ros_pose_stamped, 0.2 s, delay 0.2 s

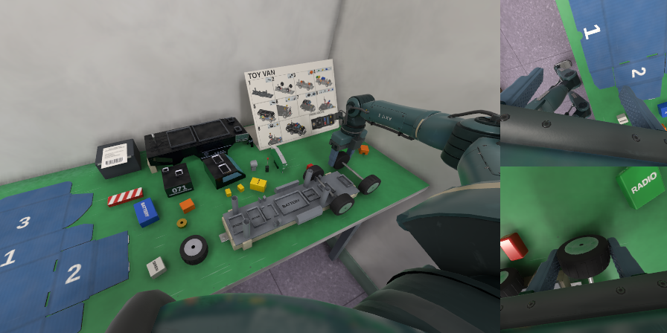R 471 -567 36, -1 -1 -100, 0 -100 1, 67. L 299 377 198, -1 1 -100, 87 -49 -1, 110. Base. Head -25 43. Camera 105 -35 517, 67 -31 -68, -42 -91 0
right_pose: {position: {x: 0.4710, y: -0.5668, z: 0.0360}, orientation: {x: 1.000, y: 0.000, z: -0.005, w: 0.004}}
right_gripper: {position: 0.0675}
left_pose: {position: {x: 0.2985, y: 0.3774, z: 0.1975}, orientation: {x: -0.864, y: -0.503, z: 0.002, w: 0.005}}
left_gripper: {position: 0.1100}
base: {forward: 0.0000, left: 0.0000, turn_left: 0.000}
head: {pan: -0.436, tilt: 0.747}

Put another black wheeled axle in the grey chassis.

right_pose: {position: {x: 0.4710, y: -0.5667, z: 0.0364}, orientation: {x: 1.000, y: 0.000, z: -0.005, w: 0.004}}
right_gripper: {position: 0.0497}
left_pose: {position: {x: 0.2983, y: 0.3773, z: 0.1978}, orientation: {x: -0.864, y: -0.503, z: 0.002, w: 0.005}}
